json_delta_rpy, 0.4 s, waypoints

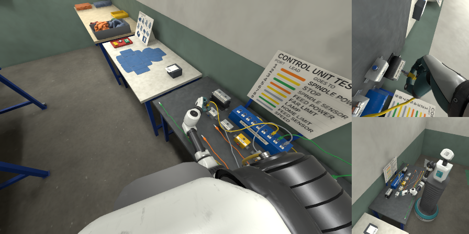R 474 -398 135, 0 -94 -33, 100 0 0, 3, tips 19 33 106, 18 58 107, 6 45 62, -10 44 56, -22 42 51. Base. Head -18 55. Camera 60 -26 730, 54 -18 -82, -32 -95 0

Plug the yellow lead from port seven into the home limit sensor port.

{"arm": {"position": {"x": 0.1, "y": -44.4, "z": -28.8}, "rotation": {"roll": 0.3, "pitch": -0.1, "yaw": -0.1}, "grip": 0.00, "thumb": {"thumb_x": 0.1, "thumb_y": 9.9, "thumb_z": -4.8}, "index": {"index_x": 2.7, "index_y": -10.4, "index_z": -5.8}, "middle": {"middle_x": 0.0, "middle_y": 0.0, "middle_z": 0.1}, "ring": {"ring_x": -0.2, "ring_y": -0.3, "ring_z": -1.0}, "little": {"little_x": 0.2, "little_y": 0.0, "little_z": -0.4}}, "base": {"forward": -0.5, "left": 0.1, "turn_left": 0.0}, "head": {"pan": -0.1, "tilt": 0.0}}
